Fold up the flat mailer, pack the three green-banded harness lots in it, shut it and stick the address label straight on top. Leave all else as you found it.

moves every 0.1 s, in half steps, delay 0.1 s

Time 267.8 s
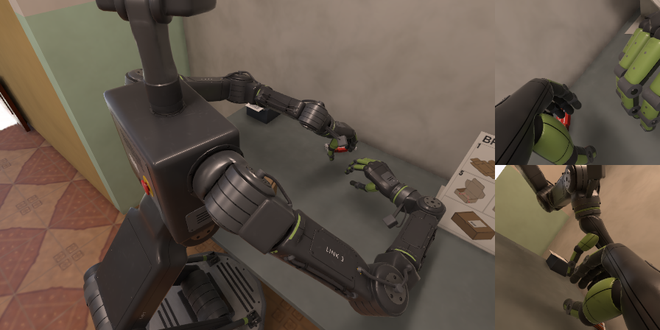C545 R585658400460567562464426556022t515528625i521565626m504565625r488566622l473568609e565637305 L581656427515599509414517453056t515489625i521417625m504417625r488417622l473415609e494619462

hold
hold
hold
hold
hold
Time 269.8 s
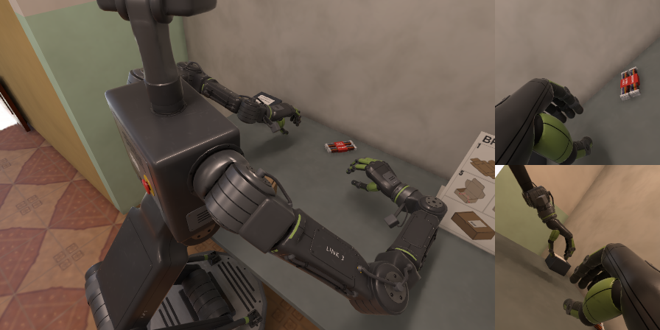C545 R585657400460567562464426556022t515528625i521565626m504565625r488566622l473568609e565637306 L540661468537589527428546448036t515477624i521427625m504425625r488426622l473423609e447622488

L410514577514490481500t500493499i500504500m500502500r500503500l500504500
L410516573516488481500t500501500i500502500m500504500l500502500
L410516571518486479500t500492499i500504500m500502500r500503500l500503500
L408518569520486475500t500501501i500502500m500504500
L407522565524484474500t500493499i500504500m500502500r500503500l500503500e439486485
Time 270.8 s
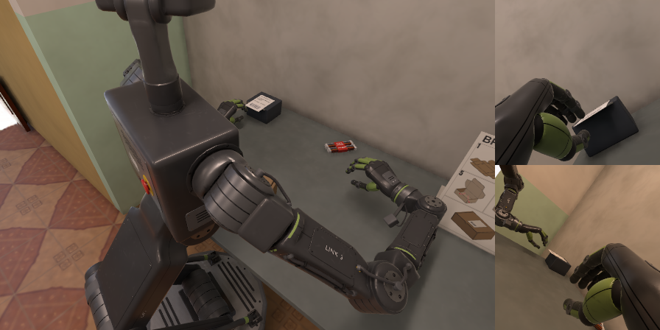C545 R585657400460567562464426556022t515528625i521565626m504565625r488566622l473568609e565637306 L496669501556550566467586462020t515469623i521435625m504433625r488433622l473431609e406620484

Lt500504501i500499500
hold
hold
hold
L511500513
L524502528
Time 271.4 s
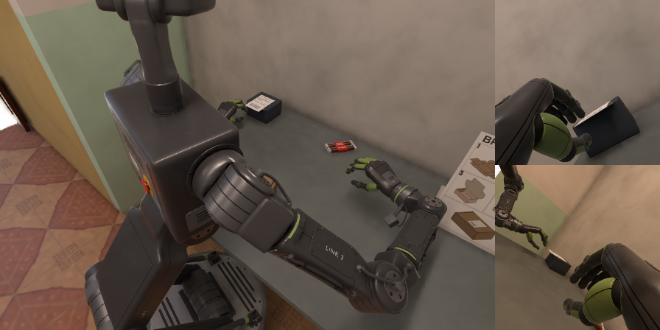C545 R585657400460567562464426556022t515528625i521565626m504565625r488566622l473568609e565637306 L496669502556550566468587462024t515473624i521434625m504434625r488433622l472431609e407620484

L528504532
L524502526r500501500
L520498524
L516498521t500499500i500501500m500499501r500501500l500501500
L515498517m500501501
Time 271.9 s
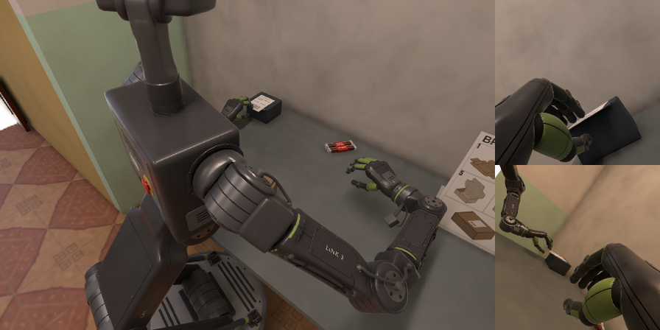C545 R585657400460567562464426556022t515528625i521565626m504565625r488566622l473568609e565637306 L503670509556550566468587462024t515473624i521434625m504434625r488433622l472431609e410622485

L513498513m500501500
L507498509
hold
hold
Lt500495500i500505500m500505500r500505500l500505500
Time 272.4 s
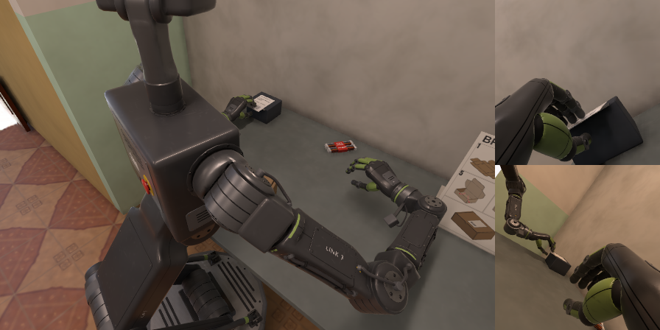C545 R585657400460567562464426556022t515528625i521565626m504565625r488566622l473568609e565637306 L505670513556550566468587462022t515472624i521435625m504435625r488434622l472432609e412622485

hold
Lt500495500i500506500m500505500r500506500l500505500
Lt500495500i500501500m500499500r500506500l500505500
Lt500496500m500499500r500506500l500505500
Lt500495500r500503500l500505500
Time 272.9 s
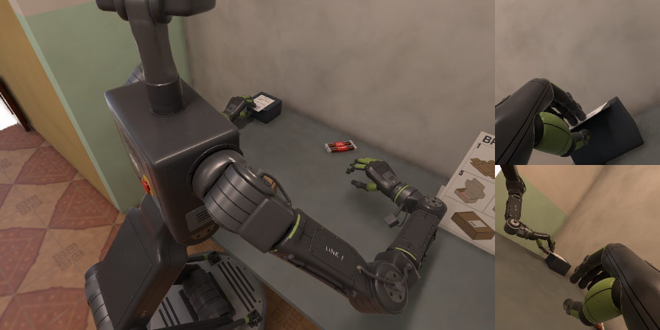C545 R585657400460567562464426556022t515528625i521565626m504565625r488566622l473568609e565637306 L505670513556550566468587462011t515464625i521438626m504437625r488441622l472440609e412622485

Lt500495500r500500499l500505500
Lt500495500r500500499l500505500
Lt500495500l500504500
Lt500497499i500504499m500502500r500502499l500498500
Lt500495497i500506498m500502499
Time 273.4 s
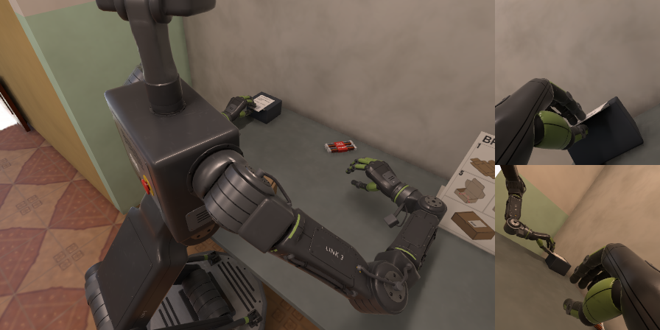C545 R585657400460567562464426556022t515528625i521565626m504565625r488566622l473568609e565637306 L505670513556550566468587462005t516457624i521438626m504438626r487441622l472446609e412622485

Lm500502499
Lt500496498i500506498m500503499l501500500
Li500506499r500501500
Ll500501500
hold
Lt500494498
Lt500493498i499506498m500503499r500502499
Lt500492498i499507498
L498498498t501492497
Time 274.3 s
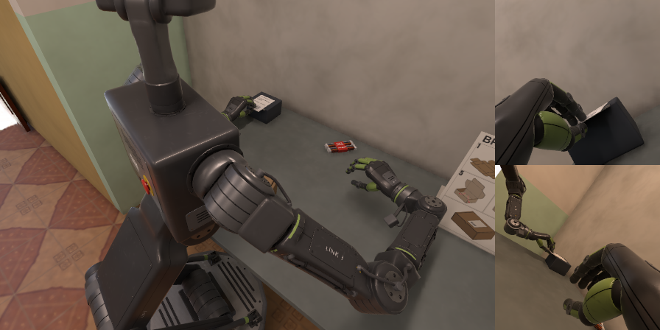C545 R585657400460567562464426556022t515528625i521565626m504565625r488566622l473568609e565637306 L505670513556550566468587462001t515456623i521440626m504439625r487442621l472444609e412622485

L498494498
L496490496i500508497
L494484494
L493478491r501501500
L489470485i500506498
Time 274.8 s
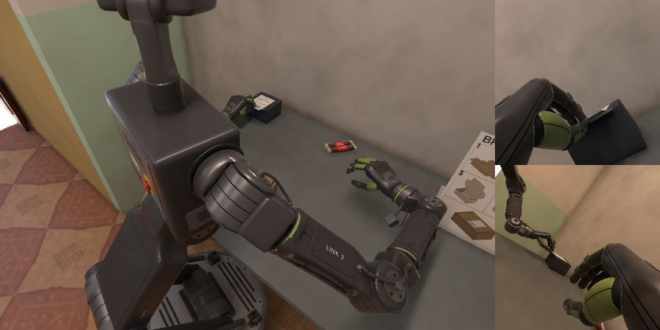C545 R585657401460567562464426556022t515528625i521565626m504565625r488566622l473568609e565637306 L505667512556550566468587462000t516454623i521443625m504441625r487443621l472444609e410621485

L487464485e488476503
L487460483
L485454483t500495498
L483448481
L485440483
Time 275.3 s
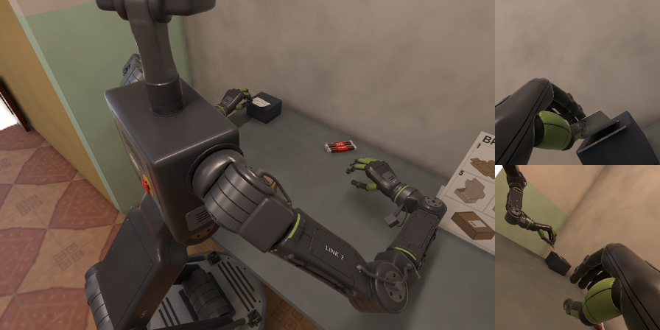C545 R585657400460567562464426556022t515528625i521565626m504565625r488566622l473568609e565637306 L501657508556550566468587462000t516454622i521443625m504441625r488443621l472444609e405614485

L489432487
L493432491
L496456494
L498482496
hold
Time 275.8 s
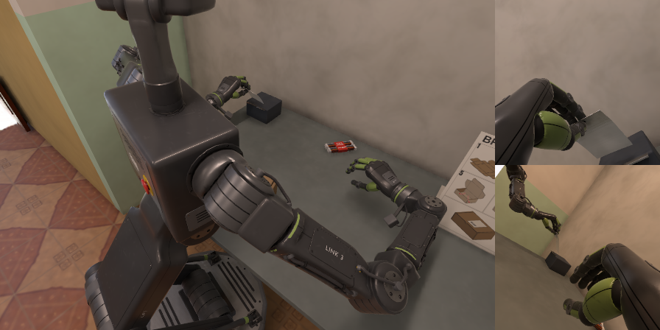C545 R585657400460567562464426556022t515528625i521565626m504565625r488566622l473568609e565637306 L500644505556550566468587462000t516454622i521443625m504441625r488443621l472444609e400607484

hold
L498498500
B495498502
B486496506
B475493510
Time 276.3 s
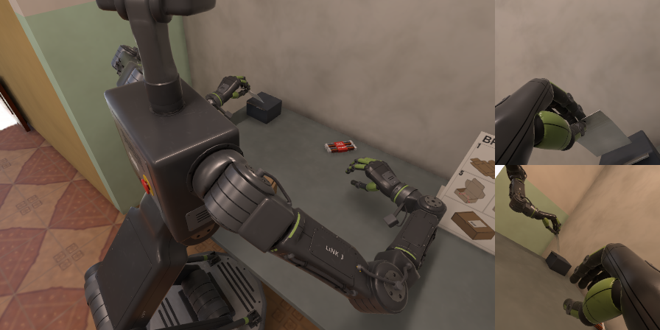C545 R584658400459567562464426556022t515528625i521565626m504565625r488566622l473568609e564637304 L498645505555550567468586461000t516454622i521443625m504441625r488443621l472444609e397607482

B465489514
B456486517
B449484520
B444483522
B440481525
